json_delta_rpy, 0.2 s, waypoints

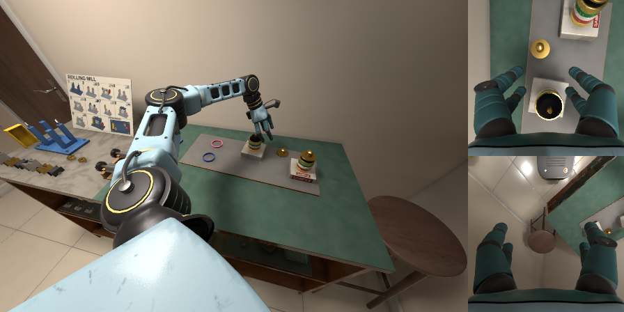R 395 -114 472, 0 0 -100, 0 100 0, 112, tips 19 -66 131, 19 66 131, -19 66 131, -19 -66 131. L 560 441 132, 31 -34 -89, -75 -66 0, 67, tips 18 42 131, 19 -41 131, -19 -42 131, -19 41 131. Base. Head 54 44. Camera 101 68 537, 43 58 -69, 80 -59 0

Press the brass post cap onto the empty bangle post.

{"right": {"position": {"x": 1.0, "y": -0.2, "z": -0.3}, "rotation": {"roll": 0.1, "pitch": 0.0, "yaw": 0.0}}, "left": {"position": {"x": 48.2, "y": -36.7, "z": -13.1}, "rotation": {"roll": -2.8, "pitch": -2.5, "yaw": 6.3}, "thumb": {"thumb_x": 0.0, "thumb_y": 0.0, "thumb_z": -0.1}, "index": {"index_x": 0.0, "index_y": -0.3, "index_z": 0.0}, "middle": {"middle_x": 0.0, "middle_y": -0.1, "middle_z": 0.0}, "ring": {"ring_x": 0.0, "ring_y": 0.8, "ring_z": 0.0}}}
